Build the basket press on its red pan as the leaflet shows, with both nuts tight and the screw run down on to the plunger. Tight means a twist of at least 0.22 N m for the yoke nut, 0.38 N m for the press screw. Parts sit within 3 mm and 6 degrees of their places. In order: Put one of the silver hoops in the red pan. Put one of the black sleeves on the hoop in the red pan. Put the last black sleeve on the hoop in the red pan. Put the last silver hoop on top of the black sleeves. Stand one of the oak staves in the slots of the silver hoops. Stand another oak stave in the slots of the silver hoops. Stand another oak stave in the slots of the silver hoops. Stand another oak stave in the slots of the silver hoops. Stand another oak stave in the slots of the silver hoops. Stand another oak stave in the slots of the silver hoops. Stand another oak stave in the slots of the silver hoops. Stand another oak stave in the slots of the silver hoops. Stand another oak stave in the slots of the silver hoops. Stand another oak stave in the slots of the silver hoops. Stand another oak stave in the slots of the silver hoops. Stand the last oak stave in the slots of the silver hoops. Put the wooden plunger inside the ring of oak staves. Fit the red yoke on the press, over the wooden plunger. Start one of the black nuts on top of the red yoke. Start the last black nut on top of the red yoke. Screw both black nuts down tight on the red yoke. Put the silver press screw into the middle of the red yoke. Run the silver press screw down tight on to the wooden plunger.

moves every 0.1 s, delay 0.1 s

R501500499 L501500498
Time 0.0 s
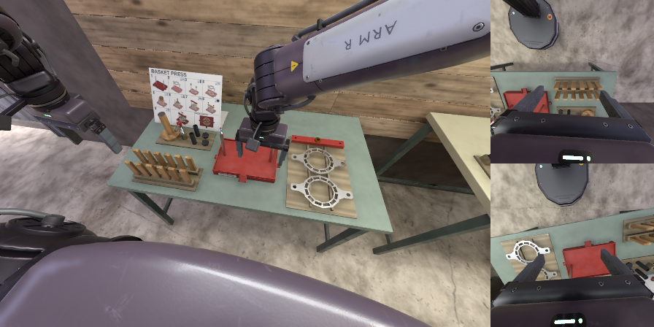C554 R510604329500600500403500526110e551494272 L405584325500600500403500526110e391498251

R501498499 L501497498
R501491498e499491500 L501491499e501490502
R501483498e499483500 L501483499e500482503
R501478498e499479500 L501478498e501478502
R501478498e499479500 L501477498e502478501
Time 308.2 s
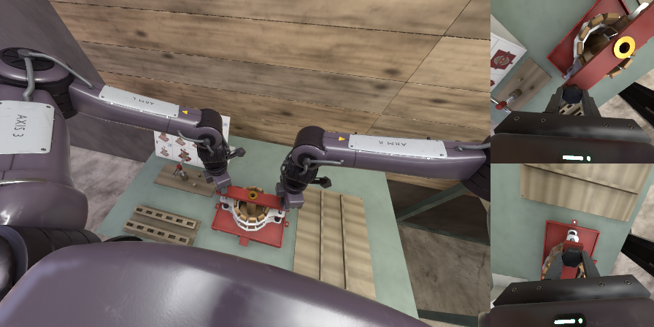C554 R534646311500600500494500400036e596550283 L477646327501600500536500407036e413539317

R502500500500551500500e499496501 L501501497501549501500
R502500499500552500500 L501501497501549500500
R501500499501554500500e500499500 L502501497501550500500e502501501
R501501499501543500492e499495501 L501501497500540500500
R501501500500521500500 L500501498500521500492e500503500
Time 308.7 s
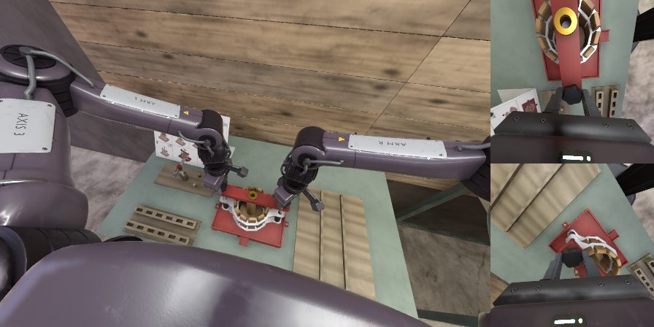C554 R534646312500600500415500447037e596550283 L477646327500600501450501413037e414540318

R501501500500507500492
hold
hold
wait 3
R501501500500502500514 L500500498500501500510
hold
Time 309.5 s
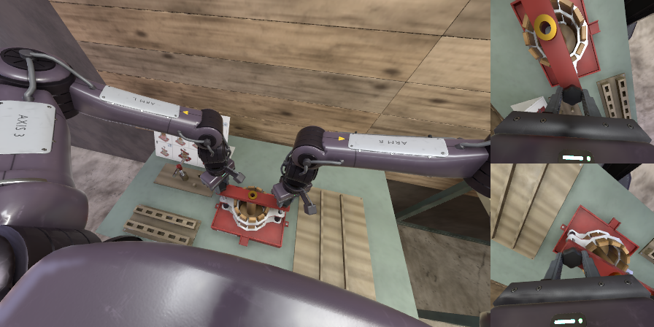C554 R534646312500600500407500462036e596549283 L477646327501600500436501423036e413540318

hold
hold
hold
L501501500
hold
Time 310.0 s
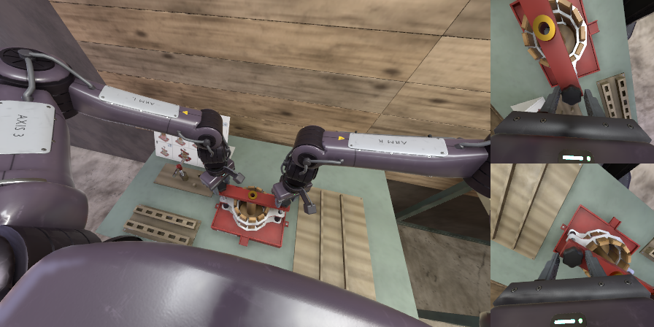C554 R534646312500600500407500463050e596549283 L477646326501600500435501424046e413540317

hold
R500497497 L500497499
R502491497500499500500 L500491499
R508484496500494500500 L499483499500499500500
R519477493500487500500e514473488 L497476501500497501500
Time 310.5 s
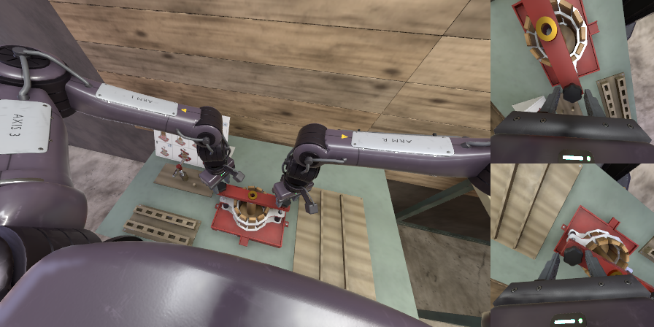C554 R535643311500600500407500462050e596548283 L477643326501600500435501424046e413539317

R531475489500479500500e522465479 L490479507500489501500
R540478485500473500500e529472470 L479491514500478500500
R545482484500469500500e533481463 L469504521500468500500
R547483484500468500500 L462513526500462500500
R546484484500468500500 L459519528500460500500
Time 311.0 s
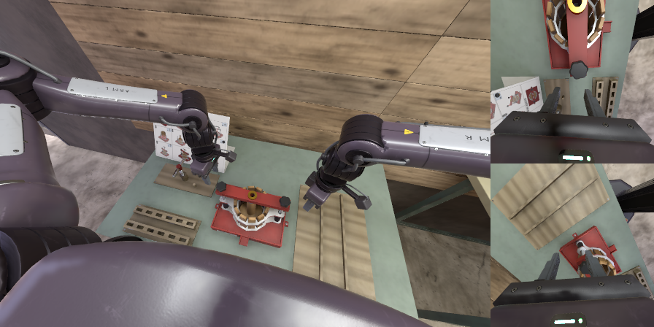C554 R554631305499600501435500424050e609535269 L466638335500600500469500405046e404537312

R544485484500469499500 L459521528501459500500
R539488486500472499500 L460520528501459500500
R533493488500477499500 L460519528500459500500
R523499492500484500500e507498481 L460519528500459500500
R512505495500491500500e502500493 L459520529501459500500
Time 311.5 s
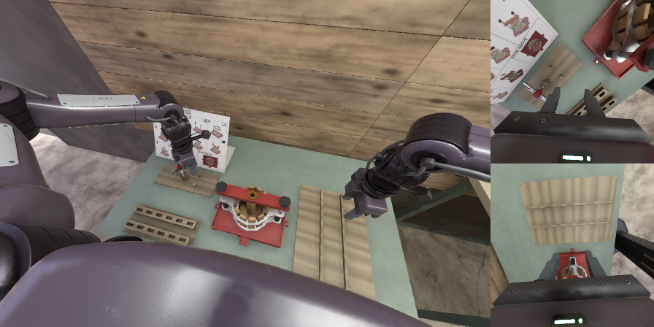C554 R575624298499600501479501402050e622533247 L444648351500600500546500411046e395545306

R505506498e500500499 L460520528501460500500
R501504499500499499500e499500503 L462520527500462500500
L467518523500467500500
L474517517501474500500
L484515511501482500500
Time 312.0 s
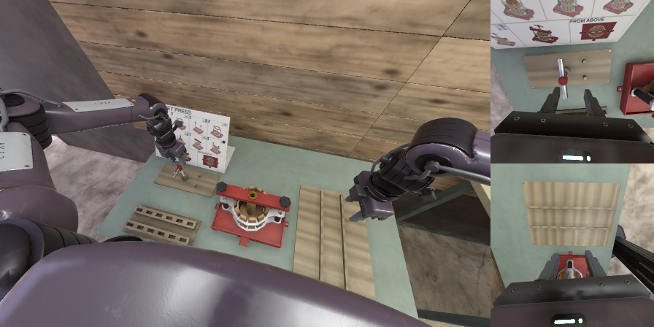C554 R578626297500600501485501401050e624533244 L423659365500600500593499462046e396551307

L493511505501491500500
L498507501500497501500
hold
hold
hold
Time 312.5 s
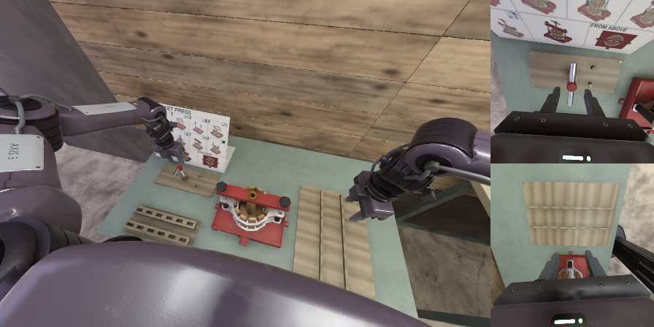C554 R577626298500600501485501401050e623533244 L420663368500600500597500474046e398554308

hold
hold
L500501499
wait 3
Re499504500 L500506499e501507501
L500514499
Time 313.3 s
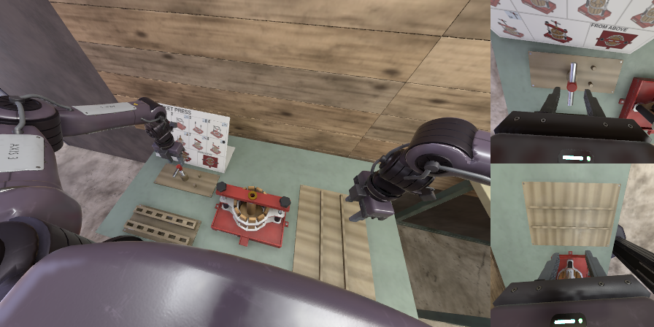C554 R577625298500600501485501401050e623533245 L420663368500600500597500474046e398554308

L499521499
L500524500
L501521499
L501513499
L501506498
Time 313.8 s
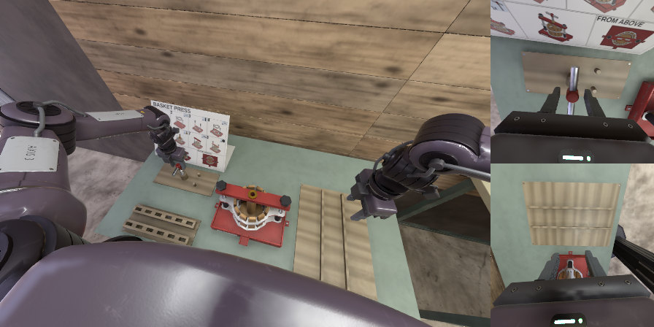C554 R577623298500600501485501401050e623532244 L420672368500600500597500474046e401558310

L500502498
hold
hold
L500500499501500500460
L500500499501500500460
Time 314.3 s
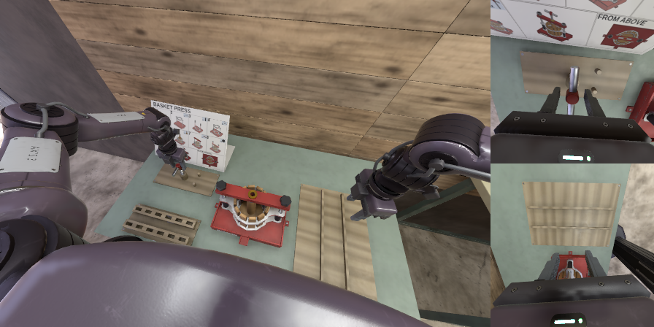C554 R577623298500600501485501401050e623532244 L420673368500600500597500474046e402559311

L501500499500500500460
hold
L501500499500500500460
L500500499500500500472
hold
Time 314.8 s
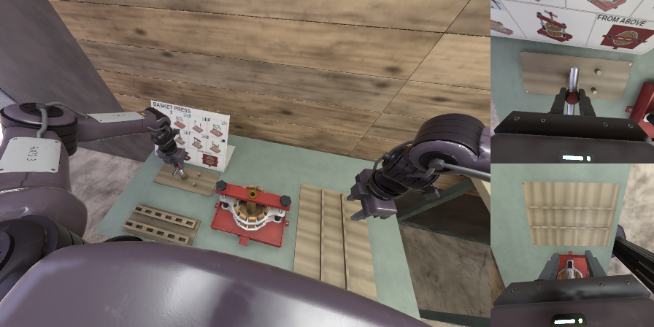C554 R577624298500600501485501401050e623532244 L420673368500600500597500474023e401559310

hold
L500499499
L500494499
L500485499
L501471498
L501459498
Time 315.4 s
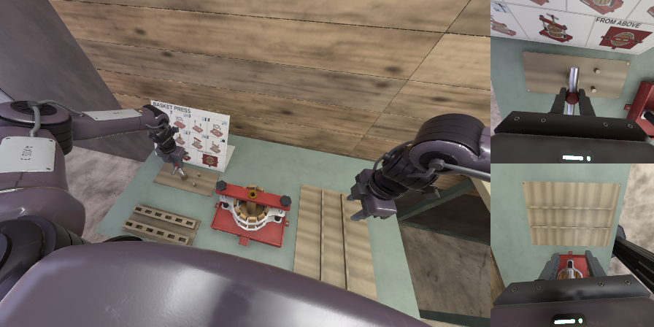C554 R577623297500600501485501401050e623532244 L420669368500600500597500474023e400558309

L505454496
L512455494
L525461490
L538467485e501486501
L545472482e506489505
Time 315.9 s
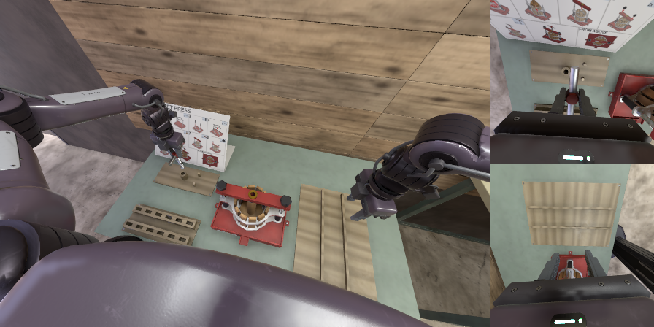C554 R577623298500600501485501401050e624532244 L428646365500600501597500474023e394549305

L546475481e508490507
L547476481e512489510
L547475482e516484512
L546476481e520478513
L546476480e523476513
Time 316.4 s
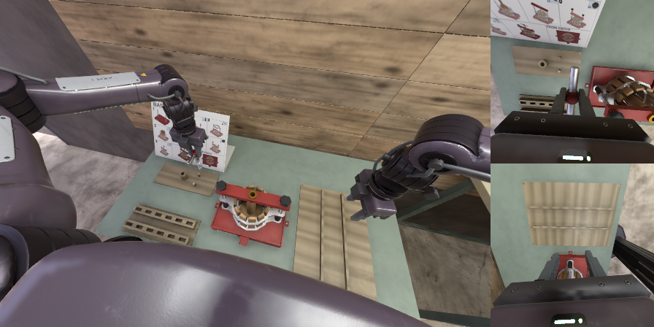C554 R577624298500600501485501401050e623532244 L453632355500600501597500474023e399542308

L546478477e525475512
L545480474e526478511
L544483472e527476509
L543485469e529481509
L541487466e528488509
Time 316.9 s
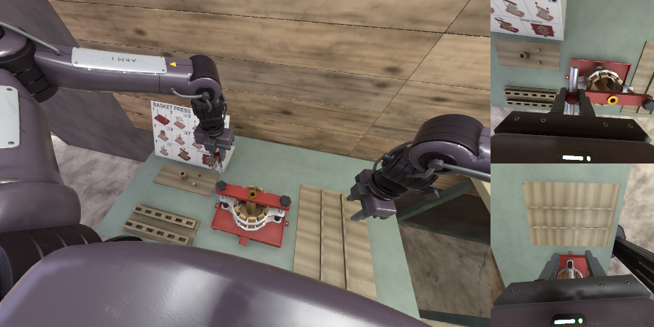C554 R577624297500600501485501401050e623532244 L478621342500600501597500474023e411529314

L540489464e530486507
L539490465e534482505
L537491467e533486505
L532495471e529494505
L524500477e524499504
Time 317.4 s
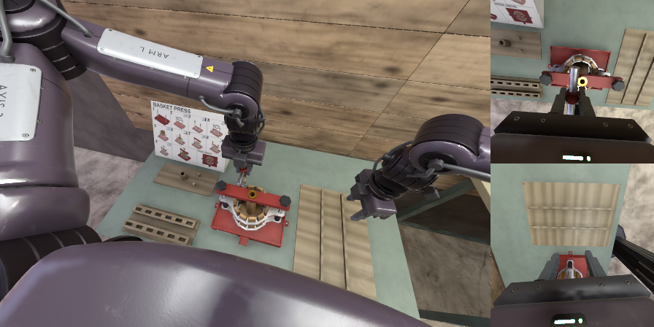C554 R577624298500600501485501401050e623532244 L499616324500600500597500474023e428522318

L514504486e515501503
L505506494
L500505498
hold
hold
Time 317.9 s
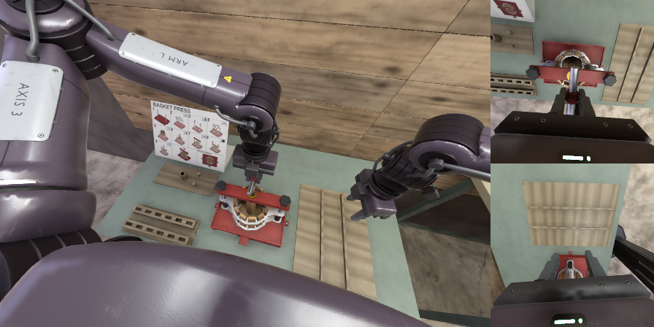C554 R577624298500600501485501401050e623532244 L505618319500600500597500474023e436522320

hold
hold
R499500499
L498500500
L497500500
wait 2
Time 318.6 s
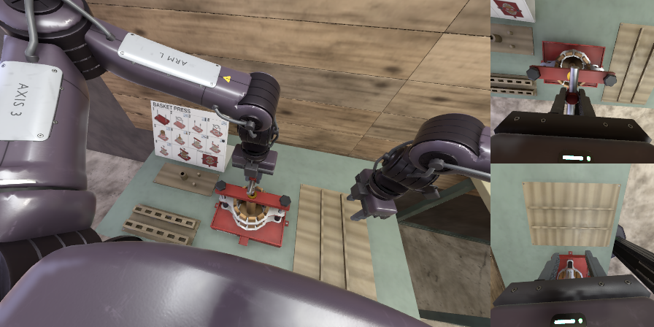C554 R577624298500600501485501401050e623532244 L504618319500600500597500474023e435522320

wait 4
L500502500
L500504501
L500506501
L499507500
L499507499
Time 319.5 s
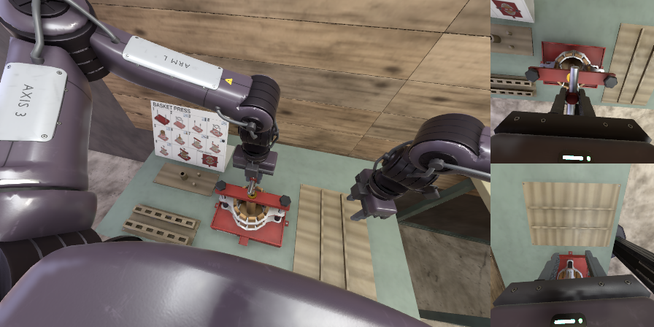C554 R577624298500600501485501401050e623532244 L505620320500600500597500474023e436523320

L499505499500503500500
L499503499500519500500
L499504499500537500500
L499504499500545500500e505491497
L499504499500546500500e505489496
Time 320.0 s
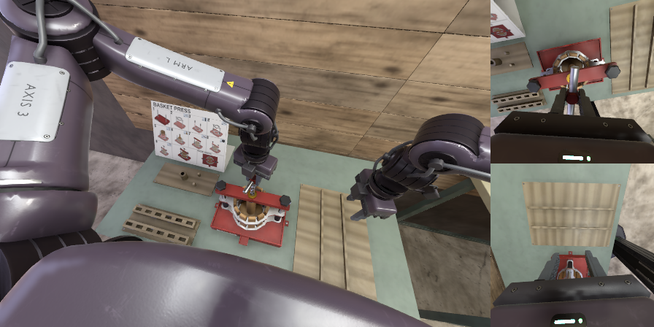C554 R577624298500600501485501401050e623532245 L505621320500600500581500441023e437523320

L498504500500547500500e505490496
L498504500500547500500
L498504500500547500500
L498504500500546500500
L498504500500546500500
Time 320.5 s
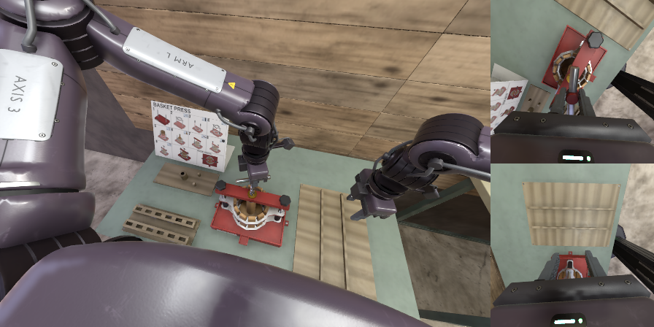C554 R577624298500600501485501401050e623532245 L505621320500600500507500400023e439517319

L498504500501547500500e507489495
L498504501501547500500e508488494
L498503501501543500500e507489494
L498500501501527500500
L498497501
